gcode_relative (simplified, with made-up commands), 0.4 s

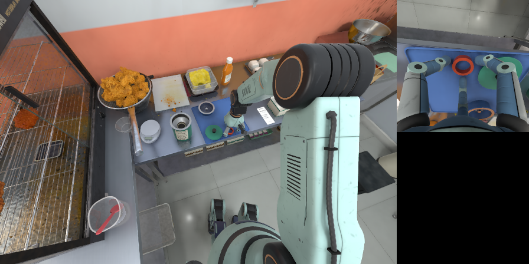R 470 99 24, -1 -1 -100, 0 100 -1, 53, tips 0 -35 147, 30 17 147, -30 17 147. Camera 42 219 723, 49 6 -87, 13 -99 0

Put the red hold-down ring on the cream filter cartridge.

G91 G1 X0.1 Y-0.1 Z-3.8 A0.0 B0.0 C0.0 S36.6
M100 (thumb) 0.0 5.5 0.0
M100 (index) -4.8 -3.1 -1.0
M100 (middle) 5.1 -3.1 0.0
